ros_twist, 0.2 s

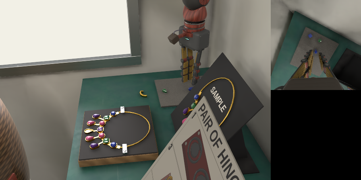R 578 521 59, 0 0 -100, 76 -64 0, 22. Camera 660 -314 567, -27 79 -55, 96 29 -6

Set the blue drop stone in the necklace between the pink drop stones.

twist: {linear: {x: 0.002, y: 0.002, z: -0.005}, angular: {x: 0.00, y: 0.00, z: 0.00}}
gripper: {position: 0.022}
